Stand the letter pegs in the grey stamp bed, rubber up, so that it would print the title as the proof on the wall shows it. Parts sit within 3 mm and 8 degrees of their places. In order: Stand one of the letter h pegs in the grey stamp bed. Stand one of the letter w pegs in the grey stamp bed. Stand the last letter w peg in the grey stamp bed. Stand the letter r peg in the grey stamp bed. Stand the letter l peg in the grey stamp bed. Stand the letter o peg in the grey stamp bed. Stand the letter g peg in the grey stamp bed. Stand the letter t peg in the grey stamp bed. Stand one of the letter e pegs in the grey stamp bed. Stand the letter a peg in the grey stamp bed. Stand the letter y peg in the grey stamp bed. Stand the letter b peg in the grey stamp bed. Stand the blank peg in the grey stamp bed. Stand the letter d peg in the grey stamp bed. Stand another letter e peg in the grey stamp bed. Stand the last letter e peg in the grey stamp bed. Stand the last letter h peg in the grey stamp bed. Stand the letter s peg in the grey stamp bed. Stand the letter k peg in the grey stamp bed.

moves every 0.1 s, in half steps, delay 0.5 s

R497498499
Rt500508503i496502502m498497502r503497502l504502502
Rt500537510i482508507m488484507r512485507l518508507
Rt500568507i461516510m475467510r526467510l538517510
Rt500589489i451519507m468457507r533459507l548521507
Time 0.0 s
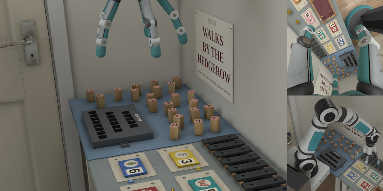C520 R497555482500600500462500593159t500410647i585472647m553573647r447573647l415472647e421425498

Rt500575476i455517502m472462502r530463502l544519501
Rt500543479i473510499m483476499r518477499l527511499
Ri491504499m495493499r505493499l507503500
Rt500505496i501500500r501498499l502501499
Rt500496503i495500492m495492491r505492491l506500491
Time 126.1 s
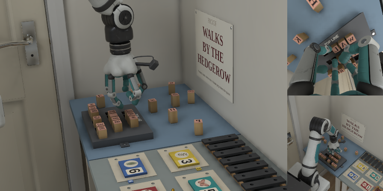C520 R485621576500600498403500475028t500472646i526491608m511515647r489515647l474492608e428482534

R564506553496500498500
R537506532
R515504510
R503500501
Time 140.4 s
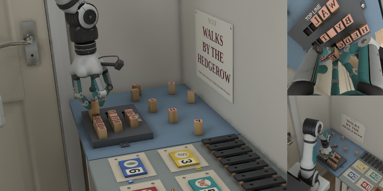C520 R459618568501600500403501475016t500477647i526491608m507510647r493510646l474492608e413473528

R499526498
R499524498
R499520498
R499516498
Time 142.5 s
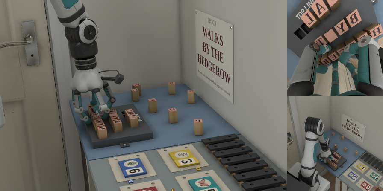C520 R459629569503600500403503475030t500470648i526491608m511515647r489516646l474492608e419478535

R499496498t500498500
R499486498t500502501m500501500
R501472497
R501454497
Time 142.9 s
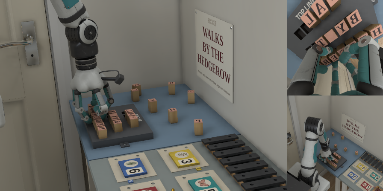C520 R459629569503600500403503475026t500474647i526491608m510514647r489515646l474492608e420478535

R505448501501506497500
R531462517500524493500
R559484533502544487500
R577498545504558484500
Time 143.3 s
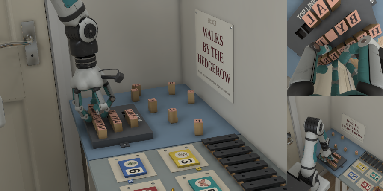C520 R459627569503600500403503475028t500471647i526491608m510514647r489515647l474492608e419477534

R588500550508566482500
R591498553510570478500
R592498555512572477500
R593498556516572476500
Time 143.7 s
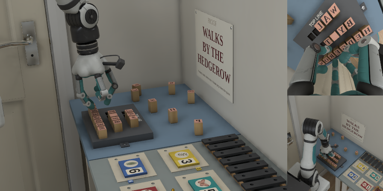C520 R464619571507600500401507487028t500472647i526491608m510515647r489515647l474492608e414474530

R598498556521572476500
R598498556523574475500
R599498558527574475500
R603498560530574473500
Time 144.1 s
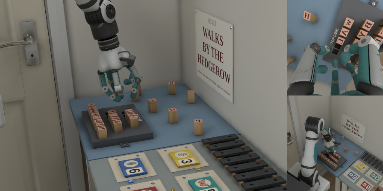C520 R483619583521598498409520537028t500472647i526491608m510515647r489515647l474492608e421479537

R603500560532572472500
R600502560535568473500
R577510545531552477500
R546518524520530486500
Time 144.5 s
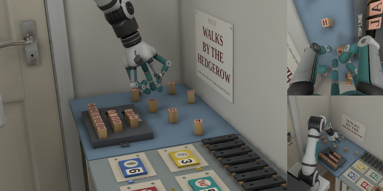C520 R506619596536593496447524582028t500472647i526491608m510515647r489515647l474492608e429488545

R518518508510514494500
R504514500
R499508498
hold
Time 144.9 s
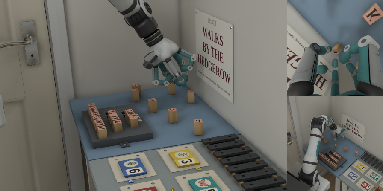C520 R528619609551586495499506600028t500472647i526491608m510515647r489515647l474492608e437501554

hold
R498498497
R498504497
R498512497499500498500
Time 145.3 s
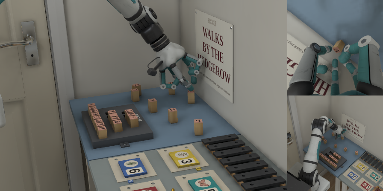C520 R532623611554584495509500600028t500472647i526491608m510515647r489515647l474492608e441508557

R498520497
R499522498
R499518498
R498512497
R498504497
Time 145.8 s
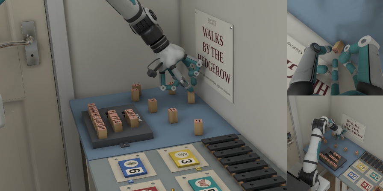C520 R532625611554584495509500600028t500472647i526491608m510515647r489515647l474492608e441508558

hold
hold
Rt500506500m497495500r504494500
hold
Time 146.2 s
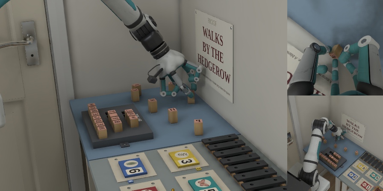C520 R532629611555584495509500600028t500472647i526491608m510515647r489515647l474492608e442511559

hold
Rt500503499m498497499r502497499
Rt500504499m497496498r503496498
Rt500506498m497494497r503495497
Rt500507497m496493496r504494496
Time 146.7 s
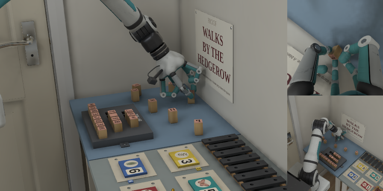C520 R532630611555584495509500600023t500475647i526491608m509513647r491513647l474492608e442511559

Rt500508496m496493496r504494495
Rt500509495m496493495r504493495
Rt500510494m496492495
hold
hold
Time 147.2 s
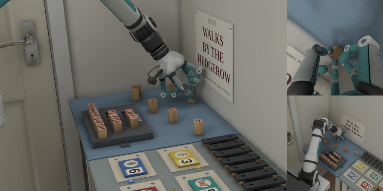C520 R532630611555584495509500600018t500476647i526491608m507511647r492511647l474492608e442511559

R499486498
R498470497501502502500
R491446493508510505500
R480432489512522509500
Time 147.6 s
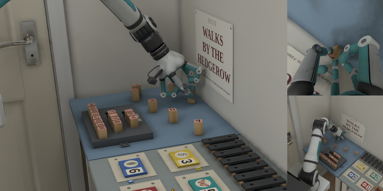C520 R532630611555584495509500600016t500477647i526491608m507510647r493510646l474492608e442511559

R461440481522546517500
R445460474531568526500
R437478468533580529500
R434490467529586529500
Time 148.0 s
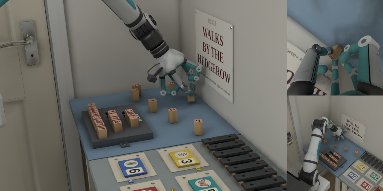C520 R532627611554584495510500600016t500477646i526491608m507510647r493510646l474492608e441510558

R431498466523590531500
R431500466517592532500
R431500466509594532500
R431500466503594528500
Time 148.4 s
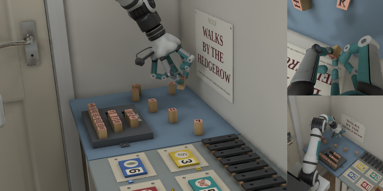C520 R524616608542591493542488590016t500477646i526491608m507510647r493510646l474492608e437500553

R431498466496594528500
R433498465489594529500
R433500465484594528500
R431502466477592528500
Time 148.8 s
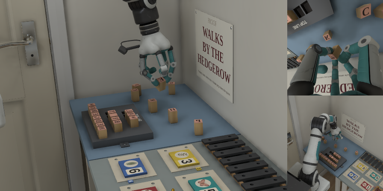C520 R510615602519598492586488549016t500477646i526491608m507510647r493510646l474492608e436496549

R431500466471590526500
R434502467466586525500
R441508470465574523500
R451512476467558519500
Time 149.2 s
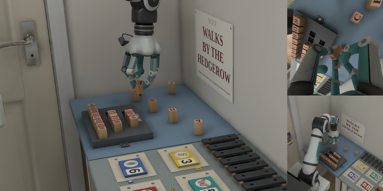C520 R495615595490599489598507481016t500477646i526491608m507510647r493510646l474492608e437495547

R469510483479536512500
R488506491491516505500
hold
R499500498
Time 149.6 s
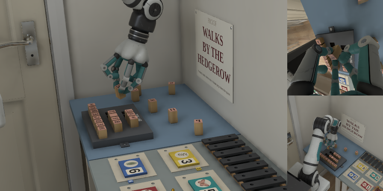C520 R477615587460591487553512416016t500477646i526491608m507510647r493510646l474492608e439495545

hold
hold
R498504497500500500500
R498510497
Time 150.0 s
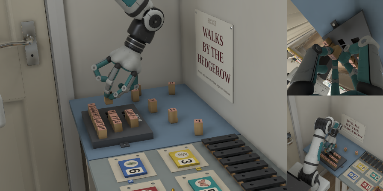C520 R470617584448584487526501403016t500477646i526491608m507510647r493510646l474492608e441498545

R498518497
R499524498
R499526498
R499524498
R498520497
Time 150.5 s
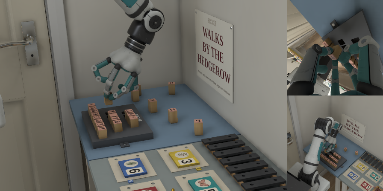C520 R470618584447584487525500403016t500477646i526491608m507510647r493510646l474492608e441498546

R498516497
R499514498
R499512498
hold
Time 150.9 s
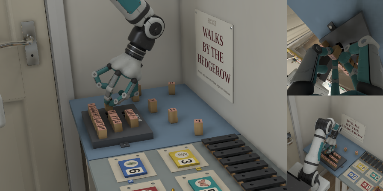C520 R470623584447584487525500403016t500477646i526491608m507510647r493510646l474492608e443501547

hold
hold
Rt500493500m504506500r496506500
Rt500489500
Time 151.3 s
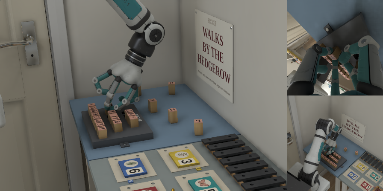C520 R470627584447584487525500403016t500477646i526491608m507510647r493510646l474492608e445503548

Rt500487499m505506500r495506500
Rt500497500m504505500r497504501
Rt500504501m501501500r499501501
Rt500506501m499499501r501499501
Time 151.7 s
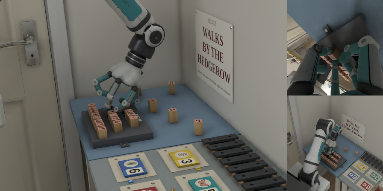C520 R470628584447584487525500403016t500477646i526491608m507510647r493510646l474492608e445504548

hold
Rt500502500
hold
hold
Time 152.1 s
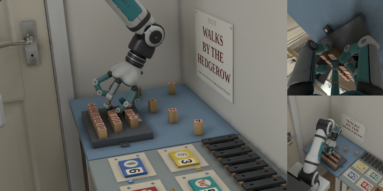C520 R470628584447584487525500403034t500465646i526491608m512516646r489516646l474492608e445504548

R501484497
R504468495
R524456490502502492500
R550452482505502481500
R586464473507500468500
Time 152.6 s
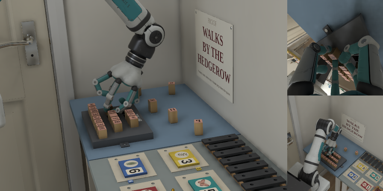C520 R470628584447584487525500403028t500471647i526491608m511515647r489515647l474492608e445504548

R616486464508500458500
R630496461510500454500
R629502459512500453500
R611510465511500459500
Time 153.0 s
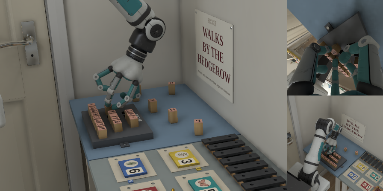C520 R471624583448584487525500403028t500472647i526491608m511515647r489515647l474492608e443500546

R586518473508500465500
R550520482504500479500
R518514492501500490500
hold
